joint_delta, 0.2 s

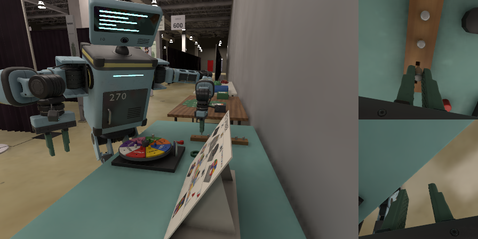R joints 101 75 -79 115 -92 92 32, 419 -393 169, 0 0 -100, 13 -99 0, 32. L joints 99 73 -96 125 76 -77 -94, 371 337 68, 0 0 -100, 52 -85 0, 12. Torso joints 446. Base. Camera 1121 -467 433, -74 62 -27, 64 77 0

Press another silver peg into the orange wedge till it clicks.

L500500500499501500500489 B500500500
